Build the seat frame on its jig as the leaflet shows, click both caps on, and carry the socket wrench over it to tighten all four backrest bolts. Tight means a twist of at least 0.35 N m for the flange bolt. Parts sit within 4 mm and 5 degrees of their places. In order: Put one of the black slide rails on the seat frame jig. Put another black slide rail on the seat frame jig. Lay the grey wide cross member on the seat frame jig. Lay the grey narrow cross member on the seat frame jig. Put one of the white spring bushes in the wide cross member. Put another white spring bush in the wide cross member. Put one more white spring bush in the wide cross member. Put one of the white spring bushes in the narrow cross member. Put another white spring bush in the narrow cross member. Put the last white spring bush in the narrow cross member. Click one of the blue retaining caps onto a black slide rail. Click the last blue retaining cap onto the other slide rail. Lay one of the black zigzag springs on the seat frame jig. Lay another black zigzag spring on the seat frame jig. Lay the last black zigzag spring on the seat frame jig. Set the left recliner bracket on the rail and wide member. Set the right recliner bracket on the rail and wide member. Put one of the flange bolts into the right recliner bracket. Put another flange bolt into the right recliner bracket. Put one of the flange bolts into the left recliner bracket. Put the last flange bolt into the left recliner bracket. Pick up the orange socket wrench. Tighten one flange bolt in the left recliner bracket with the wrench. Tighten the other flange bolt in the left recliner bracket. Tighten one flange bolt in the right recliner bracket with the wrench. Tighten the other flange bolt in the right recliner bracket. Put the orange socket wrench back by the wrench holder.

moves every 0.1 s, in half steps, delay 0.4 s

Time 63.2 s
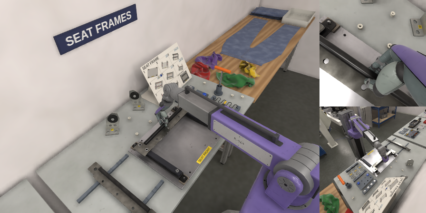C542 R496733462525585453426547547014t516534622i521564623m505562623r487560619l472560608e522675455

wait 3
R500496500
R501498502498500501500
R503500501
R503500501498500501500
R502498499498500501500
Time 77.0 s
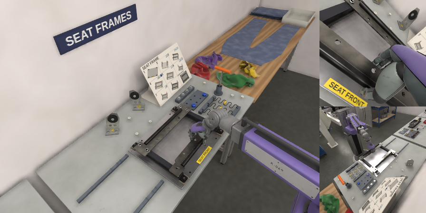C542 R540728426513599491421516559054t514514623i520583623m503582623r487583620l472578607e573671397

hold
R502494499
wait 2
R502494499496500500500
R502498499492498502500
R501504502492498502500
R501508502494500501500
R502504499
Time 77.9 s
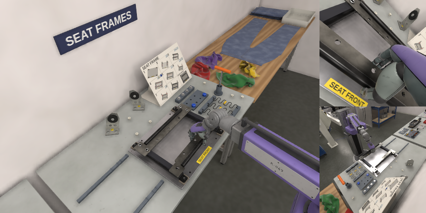C542 R540728426513599491421516559054t514514623i520583623m503582623r487583620l472578607e572671397

hold
hold
hold
hold
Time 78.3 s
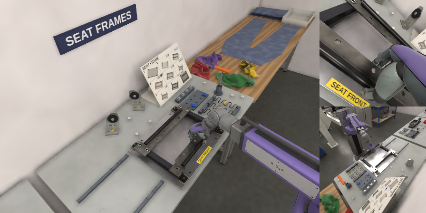C542 R540730426512598487420518557054t514514623i520583623m503582623r487583620l472578607e573673399

hold
R500496500
R500500500
R502502499
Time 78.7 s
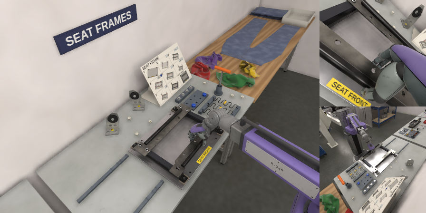C542 R540731426512598486420518557054t514514623i520583623m503582623r487583620l472578607e573673399

R502504499
R502504499
R500504500
R502504499
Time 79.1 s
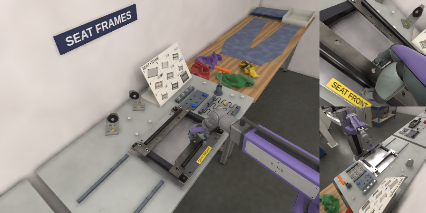C542 R540731426512598486420518557054t514514623i520583623m503582623r487583620l472578607e572674400

R502506499
R502506499
hold
Rt504546480i501470495m501483496r500492499l499500500
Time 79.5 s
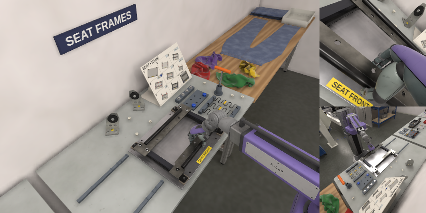C542 R540733426512598486420518557054t514514623i520583623m503582623r487583620l472578607e572675400

hold
hold
R502498499501500502500t501526494i500485500m501491499r500496500
Rt499500500i499500500m499500500r500500501l501500500
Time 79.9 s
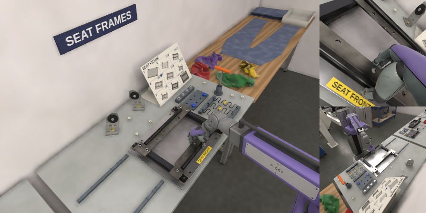C542 R540736426512598486420518558054t514514623i521583623m503582623r487582620l472578607e572677400

R502496499t500499500i499500500m500501500r500501500
R502494499i499500500l500501500
R502484499t500500499i499500500m500500499r500501500l500502500
R502472499i500501500m500501500r500501500
R502456499t500496500i500504500m500503500r500505500l500505499
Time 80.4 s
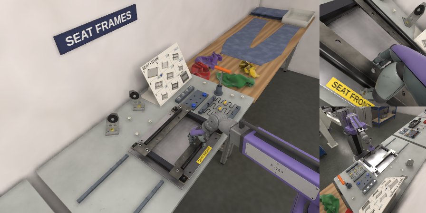C542 R540735426511598486420517558057t514512623i521585623m503583623r487584620l472578607e573677399

R502442499t500492500i501507499m500508500r500508500l500509497
R502434499t501491500i501508499m500510500r501510500l500509497
R502440499t501495499i501504499m501506500r501506500l500508497
R502462499t501499500i501500500m501501500r500502500
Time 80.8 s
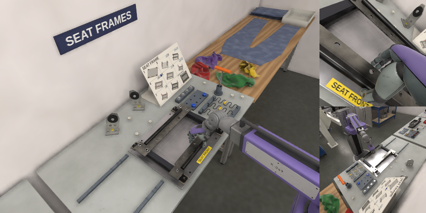C542 R540732426511598486420517558059t514511622i520586623m503585623r487585620l473580607e573675399

Rm501498500r500498500
Ri500497501m500497500
Rt500501500l500499501
R500498500
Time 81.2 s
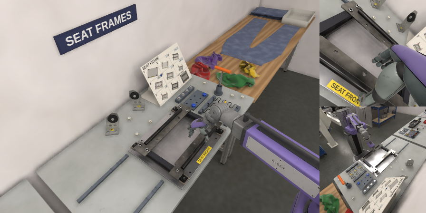C542 R540721426511598487420517558076t515503622i521594622m503594623r488594620l473589604e573665399

hold
Rl500501500
hold
hold
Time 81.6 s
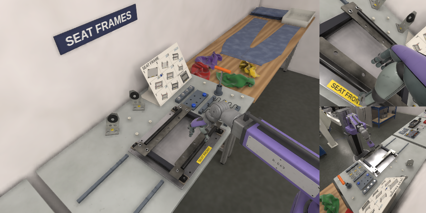C542 R540719426511598486420517558072t515504622i521591622m504591623r487592620l473591603e573664399

R500498500 B503498500
B510493500
B522485500
B533477500
B542470500
R500502504 B549465500
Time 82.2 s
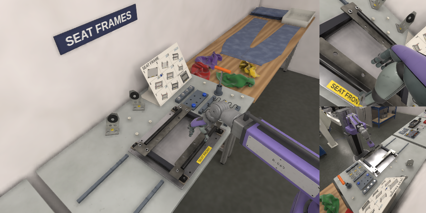C542 R540719426511598487420517558072t515504622i521591623m504591623r487592620l473591603e573664399

B553463500
B553463500
B550465500
B544469500
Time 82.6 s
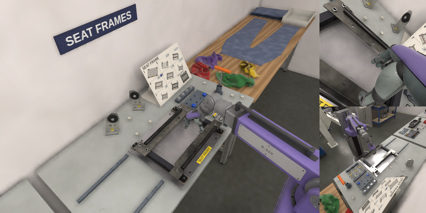C542 R535719440511598487420517558072t515504622i521590623m504591623r487592620l473591603e568664413

B536475500
B526482500
B514491500
hold
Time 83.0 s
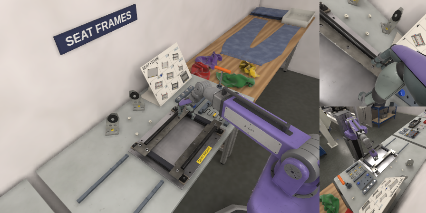C542 R527719468511598486420517558072t515504622i521590623m504591623r487592620l473591603e561664438

hold
hold
hold
hold
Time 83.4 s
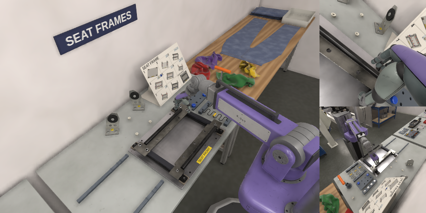C542 R524719479511598486420517558072t515504622i521590623m504591623r487592620l473591603e557664451

hold
hold
Rt500499500i500501500r500499500
Rt500496500i501505499m500503500r500493500l500498501
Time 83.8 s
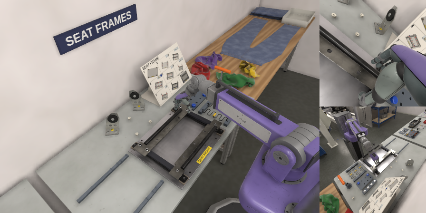C542 R524719478511598486420517558072t515504622i521591623m504591623r487592620l473591603e556664452

Rt500491501i502509498m501507501r500473495l501483503
Rt500488500i502511497m502511500r502449476l505458495
Rt500490500i502509498m502511500r503450467l508447476
Rr504466465l508460469
Rr502487478l504482475
Rl502495485
Rr500499495l502498492
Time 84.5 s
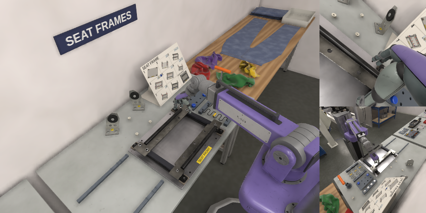C542 R524719478511598486420517558090t515494623i523600620m505599623r488554609l475563605e556664452

R485496494501492502500t500503500i500497501m500497500l502498495
R461494487501480502500t500507500i500493502m500493500
R430496477504466503500t500510500i500491503m500490500
R407498471506454506500t500510500i500490503m500489500
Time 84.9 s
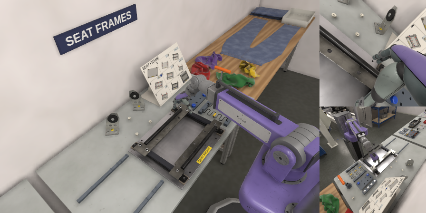C542 R524719478511598486420517558093t515490622i524603619m506605623r491532580l480534576e556664451

R389502465505446509500t500510500i500492502m500489500
R381506463503440510500t500511500i500491501m500489500
R378512460503438510500t500510500i500490501m500489500
R378518460503438510500t500508499i500489500m500489499
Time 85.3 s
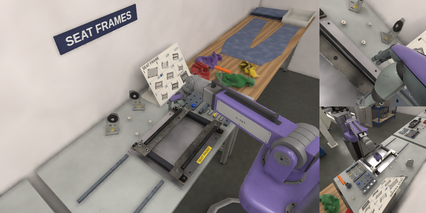C542 R513719475512599490411515544083t515498622i524596621m506597623r491532578l481532571e551664452

R379528462501440511500t500506500i500489500m500489500
R381538463500442512500t500505500i500491500m500489500
R392548466499446510500t500506500i500495500m500495500
R404554471499452510500t500507500i500495500m500496500
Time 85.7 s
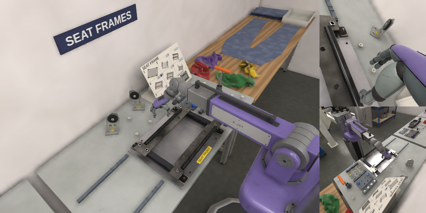C542 R492720469510599497401510509061t515509622i524586623m506585623r491531578l481532571e532666453

R423554476498462508500t500508500
R445546483497472506500t500499499i500496499m500497499l501500499
R469530490497482504500t500505498i499494499m500495498r500499496l502499497
Rt500501500i500499500m501500500r500499500l501500500
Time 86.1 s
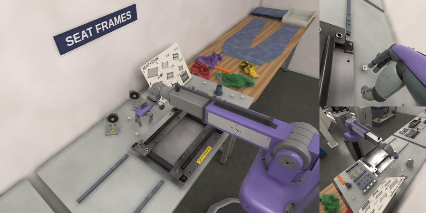C542 R465729461504600501407504465041t515517622i524574623m506573623r491531578l481532571e510673457

R501500497t500502500i500502500m500501500
R504498498t500505499i500500501m500499500r500500499l501500500
Rt500501500i500501500m500501500r500501500l500501501
Rt500502500m500499500
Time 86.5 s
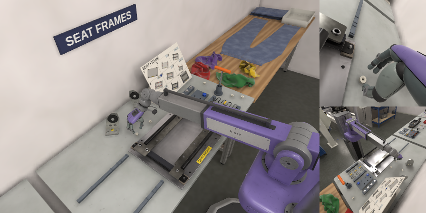C542 R455737458501600500414500448031t515522621i523569622m506569622r491531577l482532569e496683460

R503498501t500499501m500502501
R504498503i500501500
hold
hold
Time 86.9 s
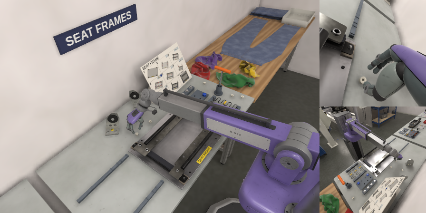C542 R455737457500600500414500449029t515525621i524570623m506569622r491531577l482532570e496683460

R504500500
R504520500501500502500
R502540499
R500544500
R502532499
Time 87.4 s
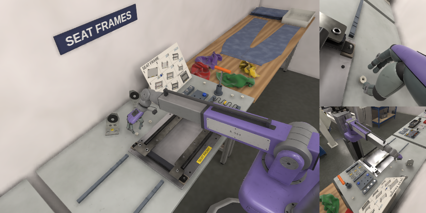C542 R455738458500600500414500449031t515524622i524571623m506571623r491532578l481532570e496683460

R502518499
hold
hold
hold
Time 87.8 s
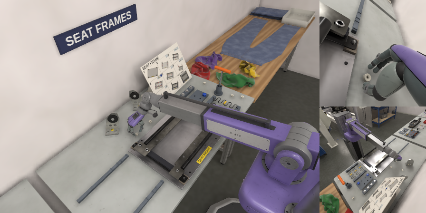C542 R455744458500600500414500449031t515524622i524571623m506571623r491532578l481532570e496689460

hold
Rt500501500i500499500m500498500
Rt500505500i500496500m500495500
Rm500495500
Ri500496500m500495500
Rt500504500i500496500m500495500
Rt500504500i500496500m500495500
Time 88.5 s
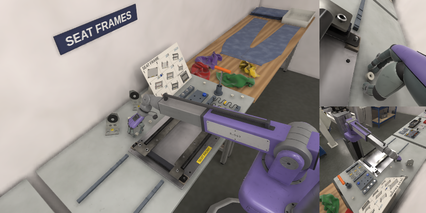C542 R455747458500600500414500449031t515524622i524571623m506571623r491532578l481532570e496691460

Ri500495500m500495500
Rt500504500i500495499m500495500
Rt500501500i500496499m500499500
Rt500499500i500497499
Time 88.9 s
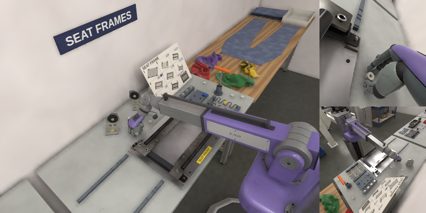C542 R455747458500600500414500449022t515529622i524567623m506565623r491532578l481532570e496691460

Rt500502499i500502500m500497499l501500500
Rt500508497i500501500m500495498r500499498l501500499
Rt501511497i499500500m500494498r500499496l502499496
Rt500507498m500496498
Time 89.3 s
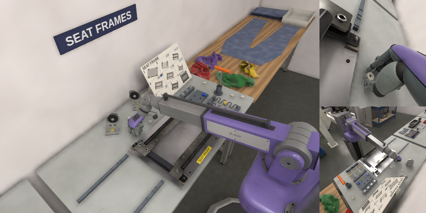C542 R455747458500600500414500449013t515532622i524561622m506560624r491532578l481532570e496691460

Rt500504499r500499496l502499496
Rt500505498i500496499m500495498r500499496l501499496
Rt500506498r500499496l501499496
Rr500499496l501500496
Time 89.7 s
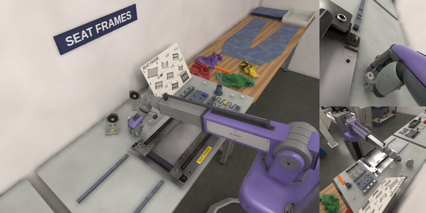C542 R455747458500600500414500449012t516534621i524562622m506559623r491531577l482532569e496691460

Rt500507498r500499496l501500496
Ri499498500r500499496
Rt500508498r500499496l501500497
Ri499497500r500499496
